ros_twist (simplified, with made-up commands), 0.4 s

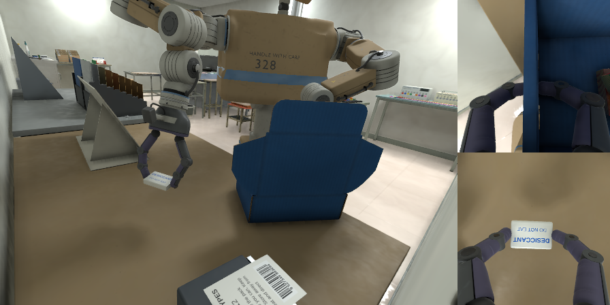R 478 -384 108, 27 -19 -94, -50 -87 3, 55, tips 0 -39 146, 0 33 146. L 435 54 10, 57 6 -82, 4 -100 -4, 4, tips 0 12 129, 0 -9 130. Base. Camera 928 -316 352, -91 16 -38, 14 99 8

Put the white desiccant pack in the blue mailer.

right_twist: {linear: {x: -0.046, y: 0.259, z: 0.045}, angular: {x: 0.14, y: -0.01, z: 0.87}}
right_gripper: {position: 0.040}
right_thumb: {thumb_x: 0.000, thumb_y: 0.000, thumb_z: 0.000}
right_index: {index_x: 0.000, index_y: 0.000, index_z: 0.000}
left_twist: {linear: {x: 0.000, y: 0.000, z: 0.000}, angular: {x: 0.00, y: 0.00, z: 0.00}}
left_gripper: {position: 0.000}
left_thumb: {thumb_x: 0.000, thumb_y: 0.000, thumb_z: -0.002}
left_index: {index_x: 0.000, index_y: 0.003, index_z: -0.002}
cmd_vel: {linear: {x: 0.000, y: 0.000}, angular: {z: 0.000}}
